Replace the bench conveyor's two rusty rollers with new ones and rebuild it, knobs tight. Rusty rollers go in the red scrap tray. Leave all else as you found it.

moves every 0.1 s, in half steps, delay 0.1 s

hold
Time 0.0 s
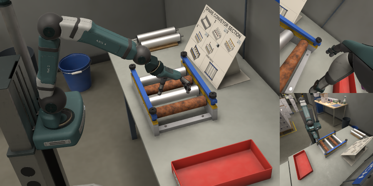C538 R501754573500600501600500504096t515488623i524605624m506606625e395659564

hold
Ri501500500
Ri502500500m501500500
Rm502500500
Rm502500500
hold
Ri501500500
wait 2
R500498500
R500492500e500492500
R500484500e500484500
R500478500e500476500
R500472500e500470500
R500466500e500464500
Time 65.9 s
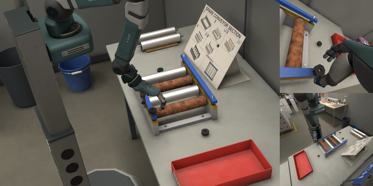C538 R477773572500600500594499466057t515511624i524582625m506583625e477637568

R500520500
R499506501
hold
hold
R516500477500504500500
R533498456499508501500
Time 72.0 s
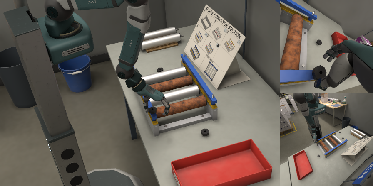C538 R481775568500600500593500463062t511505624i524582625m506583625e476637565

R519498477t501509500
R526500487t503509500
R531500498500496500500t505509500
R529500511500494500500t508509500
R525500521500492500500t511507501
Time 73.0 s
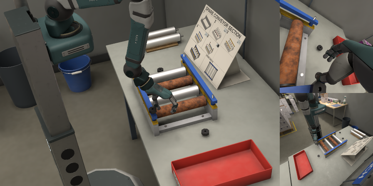C538 R489774571500600500595500469047t520520624i524582625m506583625e478635571

R469502505500502500500t498488500
R468502492500506500500t495488500
R474500481500510500500t493490500
R484500471500510500500t492493500
R495500469500508500500t491498500
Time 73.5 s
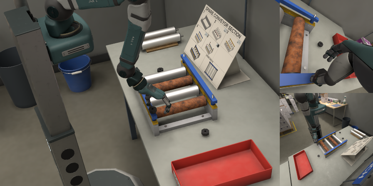C538 R482774570500600500594500465062t524505624i524582625m506583625e477637566

R509500472500506500500t490503500
R521500475500504500500t490506500
R529500487500500500500t492510500
R533500497500496500500t497512500
R529500511500494500500t502511500
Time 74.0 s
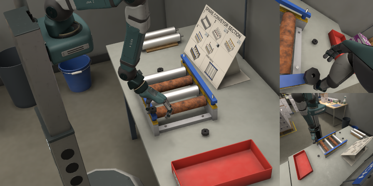C538 R486774564500600500592500461063t507505623i524582625m506583625e475635565

R522500521500492500500t506508501
R510500529500492500500t509503501
R500502533500492500500t510498501
R486502529500492500500t508495501
R478502523t505493501
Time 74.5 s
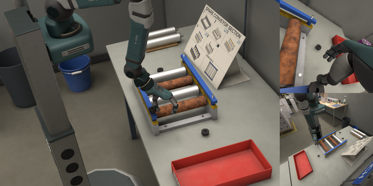C538 R490774570500600500595500469049t515518624i524582625m506583625e478635571

R471502513t502491500
R467500503500502500500t498490500
R469502490500506500500t495491500
R474502483500508500500t492499500
R476500492t493511500i499497500m500498500
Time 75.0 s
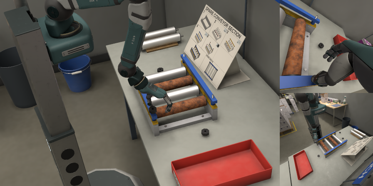C538 R482774571500600500594500467061t521506624i524582625m506583625e477637568

R476500503t497519499i499494500m500495500
R480500508t499523498i499491500m500492499
R484500507t501520496i499492499m500492498
R491500503t499496500i500501500m500499500
Rt499490501
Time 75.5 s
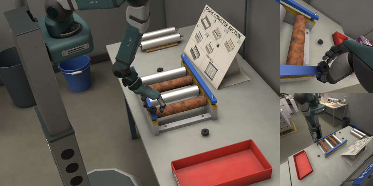C538 R477774572500600500594500466033t516526623i523573625m506574624e477639567

Rt498487502m500503502
Rt499494501
Rt500507500i501495500m500495500
Rt500515499i500489500m500488500
Ri500489501m500488500
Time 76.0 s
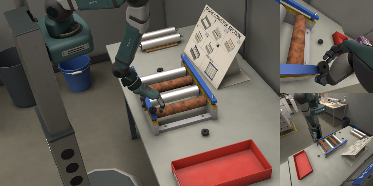C538 R477774572500600500594500465043t515518625i524575625m506575625e477639567

Rt500511500i500489500m500490500
Rt501504499i500501500m500500499
Rt502513496i499498498m500497497
Rt503521493i499495497m500494496
Rt502519494i499492497m500492496
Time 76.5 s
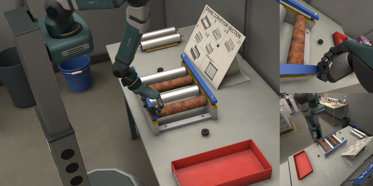C538 R477774572500600500594500465029t515526624i524569625m506569625e477639567

R501498499t502520495i499490498m500490497
R503486500
R501472499
R502466496500502500500
R503466492
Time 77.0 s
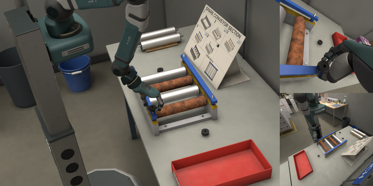C538 R477770571500600500594500465027t515526624i524569625m507568625e476633568

R510476485500504500500
R518486481500504500500
R528494480
R533498480500502500500
R532500481
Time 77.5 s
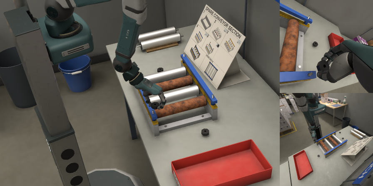C538 R482766567500600500593500463027t515527624i524569625m507568625e473627566

R532502481500502500500
R533508480
R538520479
R548542475500502500500
R555560471
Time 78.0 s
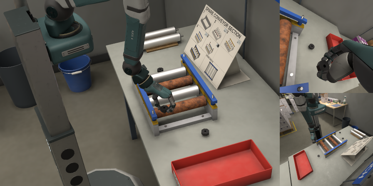C538 R492769562500600500592500461027t515527624i524569625m507568625e474630565

R556574469
R556580469
R553582472499502499500
R549582473
R535576481
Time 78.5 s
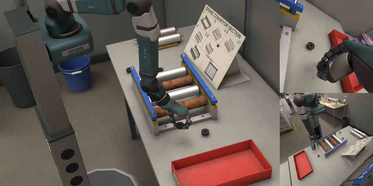C538 R507791554499600500592501460027t515527624i524569625m507568625e477652563

R516566491
R504548496
R500530500t501515496i499493498m499493498
R500514500t500505499i500497499m500497499
Rt500499500i500501500m500501500
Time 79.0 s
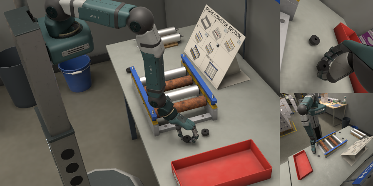C538 R511804552500600500592500460027t515526624i524569625m506569625e477664563

Rt500497500i500503500m500503500
Rt500495500i500505500m500505500
Rt500492500i500508500m500508500
Ri500505500m500505500
Rt500496500i500502500
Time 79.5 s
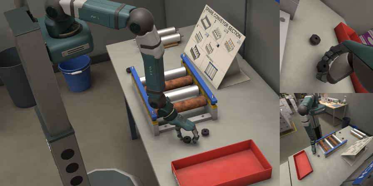C538 R511805552500600500592500460041t515520624i524576625m506575625e477664563

hold
hold
R500482500t500498500i500502500m500502500
R501464504500500500500
R504444519500496500500t500498500m500502500
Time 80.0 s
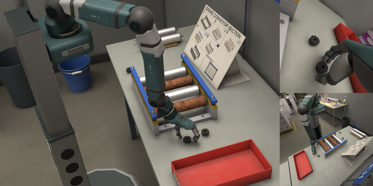C538 R511801552500600500592500460047t515516624i524578625m506578625e477660563

R510428534500492500500t500501500i500499500m500499500
R514418550500488500500
R516416561501486501500i499500500m500499500
R520416569501484501500t501506499i499498500m500498499
R521420573500482500500t500504500i500496500m500496500
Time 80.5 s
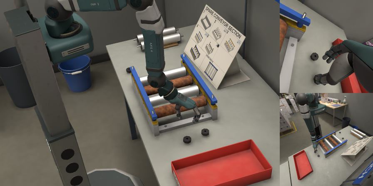C538 R515779565500600500596500471045t515518624i523577625m506577625e479638572

R523428583500480500500t501506500i500497500m500497500
R524440590501478501500t500501500i500496500m500497500
R526458590501478501500t500503500i500498500m500499500
R524474584501480501500t500509498i500495499m500496499
R519486567500486500500t500503500i500499500m500499500
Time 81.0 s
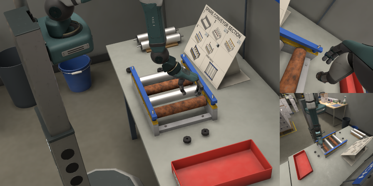C538 R520765588500600500600500490033t515524624i524572625m506573625e478625588

R514494550501490499500t500507499i500496500m500496500
R512500549500490500500t500495501i500501501m500500501
R515504554500488500500
R520508574500484500500
R526514593500480500500
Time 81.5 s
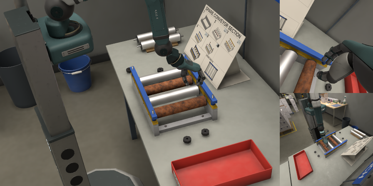C538 R525765603500600500600500502033t515523624i524571626m506571625e479626598

R527522603500478500500
R526528604500480500500
R525530597501482499500
R524530587501484499500
R516524567500488500500
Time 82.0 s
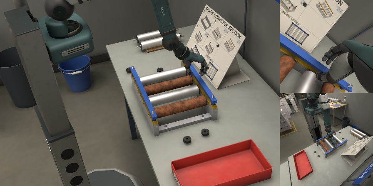C538 R532772629500600500598500521034t515523624i524571626m506571625e480635614

R511516547500492500500
R505508526
hold
hold
hold
R497514500500500497500
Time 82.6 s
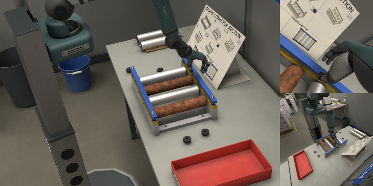C538 R533774635500600500597500524034t515523624i524571626m506571625e480638617

R496530501500500494500
R496536501502500496500
R500530500
R500518500
hold
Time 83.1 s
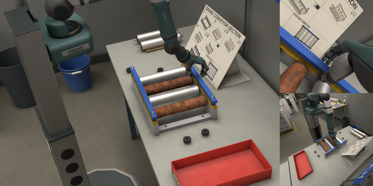C538 R533782635502600501597498524034t515523624i524571626m506571625e481645618

R500500500
Rt500506500i500493500m500494500
Rt500504500i500497500m500498500
Rt501515497i499492498m500493498
Rt500504500i500494500m500495500
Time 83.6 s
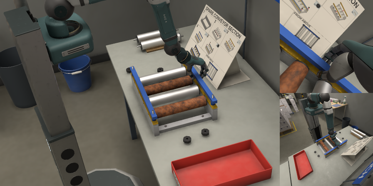C538 R533782635502600501597498524024t516528624i523566625m506567625e481645618

Ri500495500
Ri501500500m500500501
Rt501517495i499495498m500495497
Rt503531487i498488495m499489494
Rt504535483i498484494m499485492
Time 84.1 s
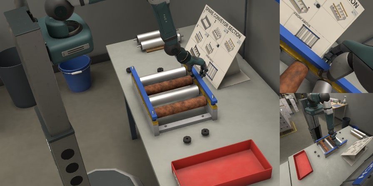C538 R533782635502600501597498524017t516532624i523564625m506564625e481645618

R497492500t504532485
R496484498t504533484i497481493m499483492
R499476499i497481493
R499466499
R500462500
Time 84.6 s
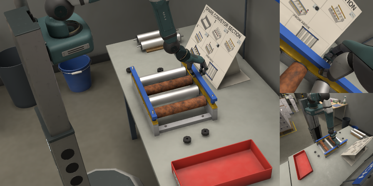C538 R532777635503600501597497524016t515533623i524564625m505564624e480640618

R500462500
R501462499
R503462500
R500466500
R500472500
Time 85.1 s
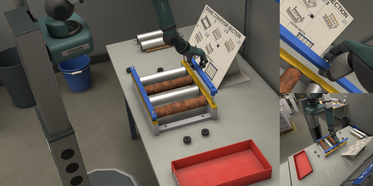C538 R532767635502600501597497524016t515533623i524564625m505564624e478631617

R500482500
hold
hold
hold
R504496493
R510492485499504499500
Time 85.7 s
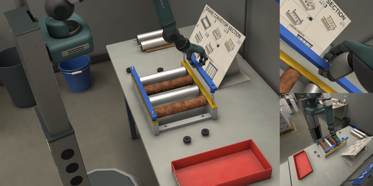C538 R532765635502600501597498524016t515533623i524564625m505564624e478629617

R520498468501508499500
R529508449500512500500
R539516428500514500500
R548518414499518499500
R551520408499518499500
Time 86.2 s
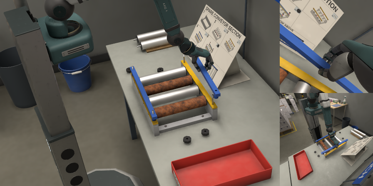C538 R541767622503600501599497514016t515533623i524564625m505564624e481633608

R553518407499518499500
R553518407501518499500
R551522406501518499500
R550528407499516499500
R547534413499514499500
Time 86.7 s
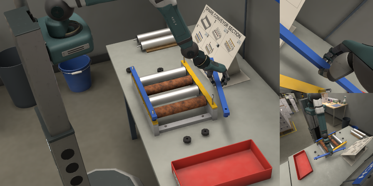C538 R555773597503600500600497497016t515533623i524564625m505564624e484645594

R538546432499512499500
R526558454500508497500
R512572475
R502580493
R499572499
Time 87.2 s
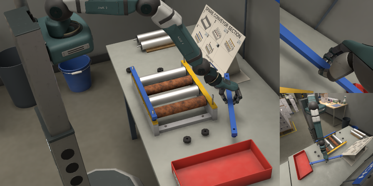C538 R563789584504600500599496490016t515533623i524564625m505564624e483666588

R499556501
R499540501500500500500
R499528501t504526489i498485495m500487495
R500514500t501509498i499495499m500495499
Rt500499500i500501500m500501500
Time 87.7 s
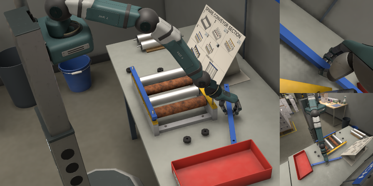C538 R563801584504600500599496490016t516533623i524564625m505564625e481678589

Rt500497500i500503500m500503500
Rt500496500i500505500m500505500
Rt500491500i500507500m500508500
Rm501505500
Ri500502500m501502500
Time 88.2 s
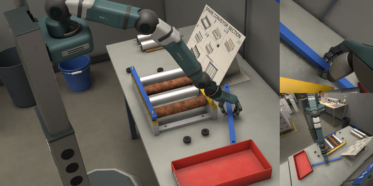C538 R563802584504600500599496490030t515526624i524570625m505571625e481678589

Rt500498500m501499500
hold
hold
R500482500
R500462500
R500436500
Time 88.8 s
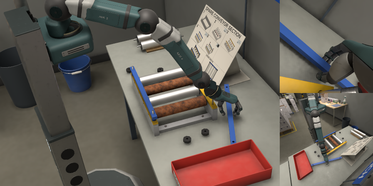C538 R563799584504600500599496490034t515522624i524571625m506571625e482673588

R500416500
R499402501
R491398503
R470408512
R445426521500498503500
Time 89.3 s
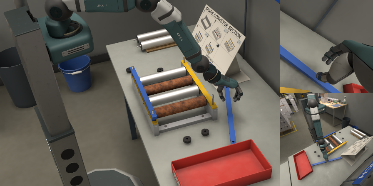C538 R561775585505600500599495490034t515522624i524571625m506571625e483646589

R423450528500496503500
R407470535500494503500
R398486537500494503500
R394496539500494503500
R395502540500494503500
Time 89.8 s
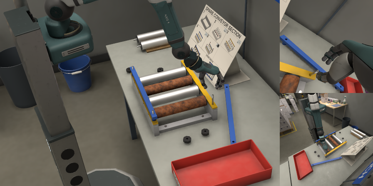C538 R537765593504600500600496494034t515522624i524571625m506571625e480628593

R395502540500492503500
R397502539500492503500
R395502540500492503500
R395502540500490503500
R395500540500490503500
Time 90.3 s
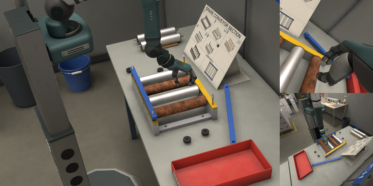C538 R509765603502600500600498502034t515522624i524571625m506571625e479625599

R397500539500488503500
R398502540500486503500
R397506542501486501500
R398512540501484501500
R408522536500482503500
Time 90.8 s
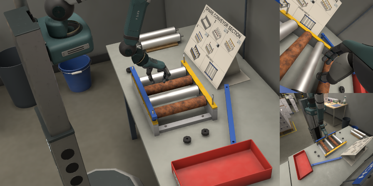C538 R480765613501600501599499514034t515522624i524571625m506571625e480631610

R423534528500484503500
R450538519501490501500
R476536512501494501500
R491522505
hold
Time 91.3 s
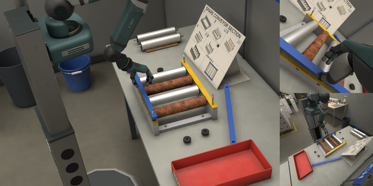C538 R465774618500600500597500525034t515522624i524571625m506571625e481645618

hold
hold
R499514499500500497500
R499530499500500494500
R500536497500500494500
